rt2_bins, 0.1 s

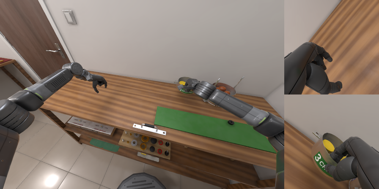R 589 -372 113, 37 -11 -92, 88 -26 39, 0, tips 17 40 123, 20 53 125, 5 49 123, -12 50 121, -27 60 109. L 671 226 98, 0 0 -100, -76 65 0, 35, tips 15 -12 124, 15 -81 125, 6 -43 74, -10 -40 66, -21 -39 60. Base. Head -6 39. Camera 111 -10 539, 73 -8 -68, -10 -99 1

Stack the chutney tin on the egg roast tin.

0 126 120 143 128 129 131 255 128 128 128 128 128 128 128 128 128 128 128 128 128 128 128 128 128 128 128 128 128 161 128 128 128 128 128 128 128 128 128 128 128 128 128 128 128 128 128 128 128 128
